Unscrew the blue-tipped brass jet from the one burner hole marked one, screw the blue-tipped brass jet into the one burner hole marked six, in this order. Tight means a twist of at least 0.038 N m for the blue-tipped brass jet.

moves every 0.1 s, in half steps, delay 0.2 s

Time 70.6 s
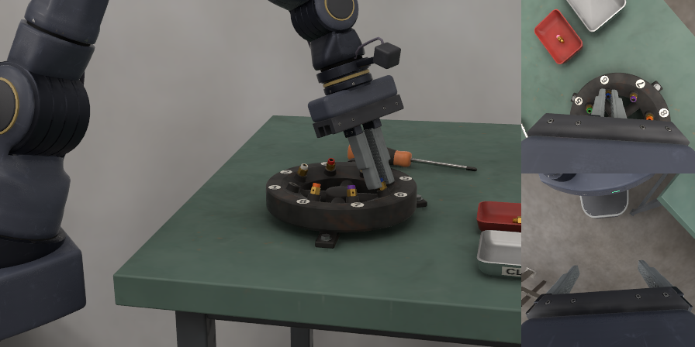C518 R421531422500600500589500546110e344482436 L536589519530593478409521466010e460483523

L496498501533600476500
L496498501533602476500
L496498501533604476500
L496498501531602476500
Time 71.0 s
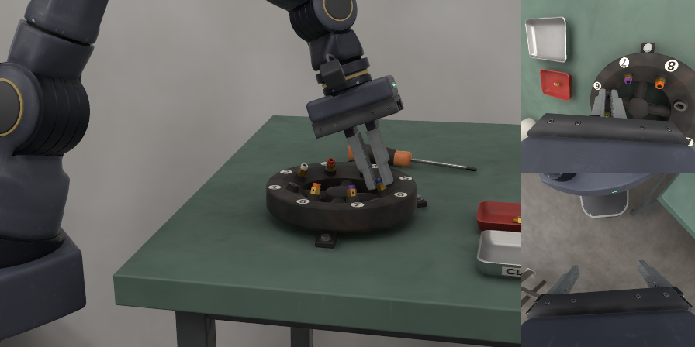C518 R421531422500600500589500546110e344482436 L536589519530593478419537545010e460483524

L496498501533602476500
L496498501533602476500
L496498501533602476500
L496498501533604476500
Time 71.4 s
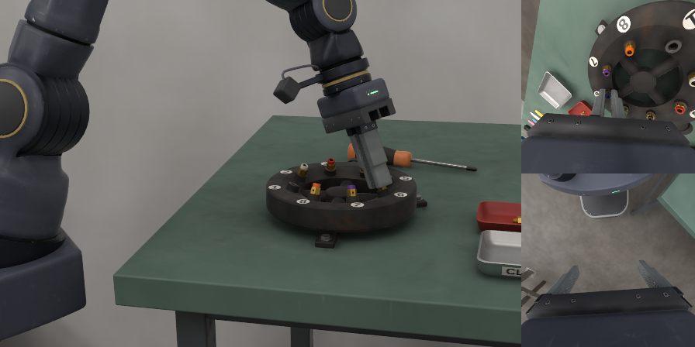C518 R421531422500600500589500546110e344482436 L536589519530593478482528594010e460483524

L496498499533602476500
L496498499533602476500
L498498500531600476500
L496498499529588479500
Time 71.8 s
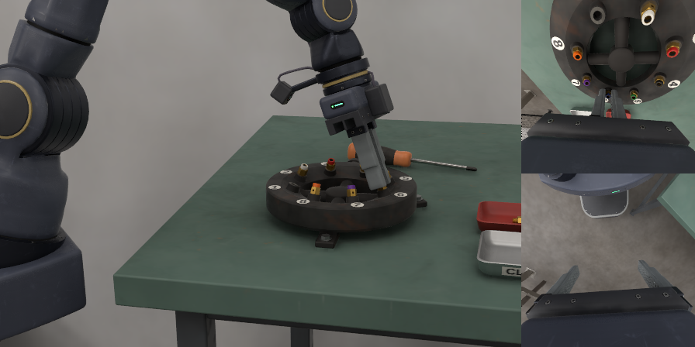C518 R421531422500600500589500546110e344482436 L536589519530593478557501582010e459483525

L496498499524572482500
L496498499517556487500
L496498499512540490505
L496498499507522495505
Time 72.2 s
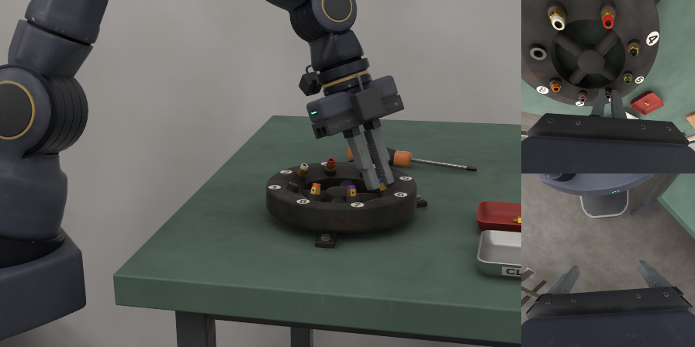C518 R421531422500600500589500546110e344482436 L536589520530593478592478532011e459483525

hold
hold
hold
hold
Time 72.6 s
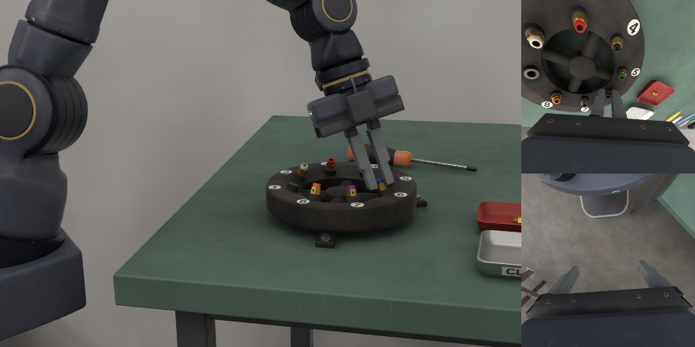C518 R421531422500600500589500546110e344482436 L536589520530593478595473518011e459483525

L496498499500500500511
hold
hold
hold
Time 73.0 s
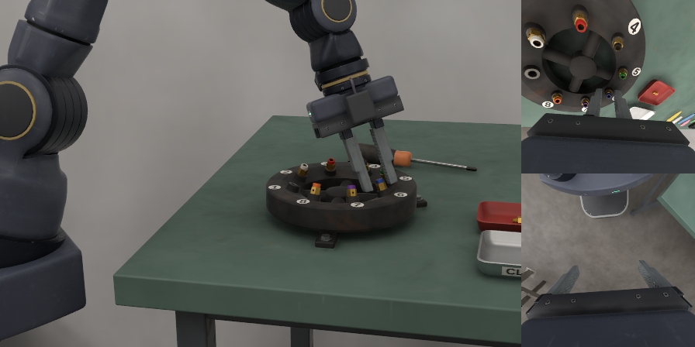C518 R421531422500600500589500546110e344482436 L535589519530593478595473518022e459483525

L495490503
L491478506
L485458511500500500513
L479438514
L474426517500500500528
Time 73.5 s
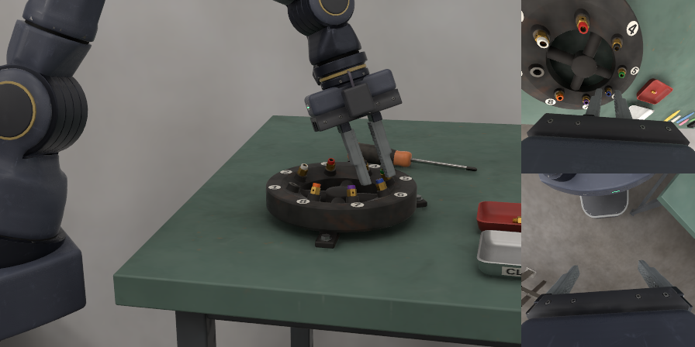C518 R421531422500600500589500546110e344482436 L534585521530593478595474518022e455481526

L471418521
L474426519500500500538
L479442514
L486464509
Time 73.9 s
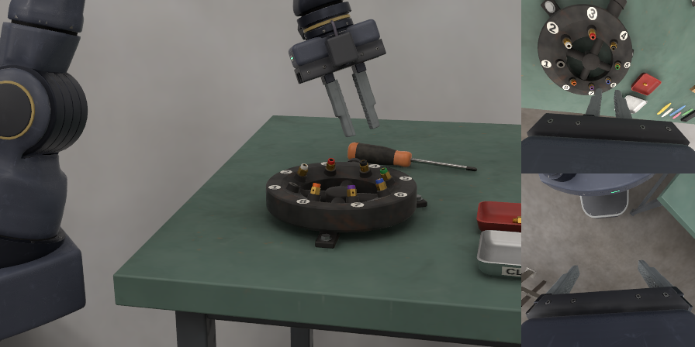C518 R421531422500600500589500546110e345482436 L529568524530593478595473518022e441478530

L493484505
hold
hold
hold
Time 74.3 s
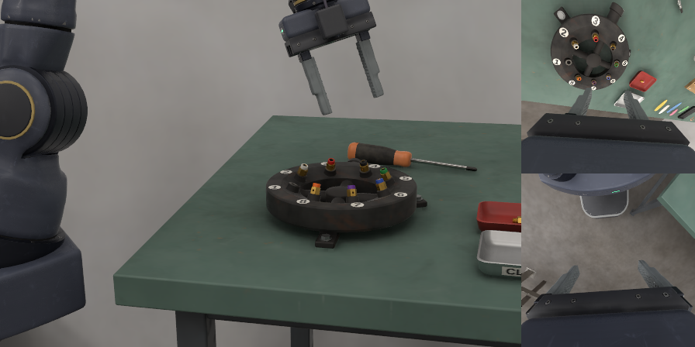C518 R421531422500600500589500546110e345482436 L527564526530593478595473518060e438478531

hold
hold
hold
hold
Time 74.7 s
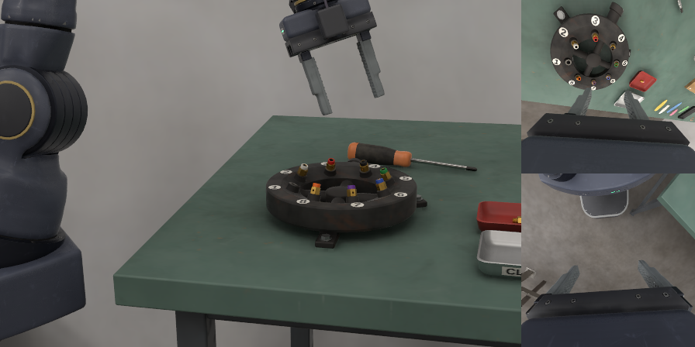C518 R421531422500600500589500546110e345482436 L527564526530593478595474518060e438478531

hold
hold
hold
hold
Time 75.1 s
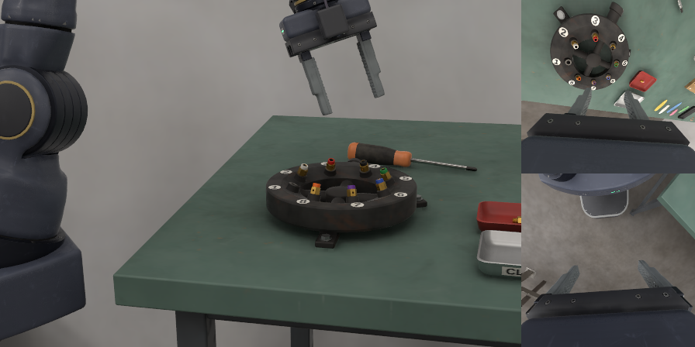C518 R421531422500600500589500546110e345482436 L527564526530593478595474518060e438478531

done
